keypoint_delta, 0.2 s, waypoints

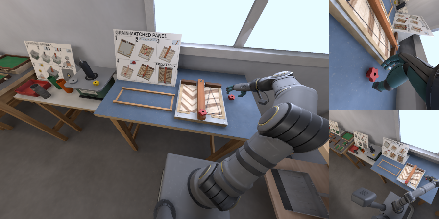R 409 464 459, 19 92 34, -87 0 50, 48, tips 13 9 104, 20 69 105, 6 70 105. Base. Camera 1371, 0 80 60, 100 0 0

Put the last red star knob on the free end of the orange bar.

R500517500500500500499500499t500500500i500500500m500500500 B500500500
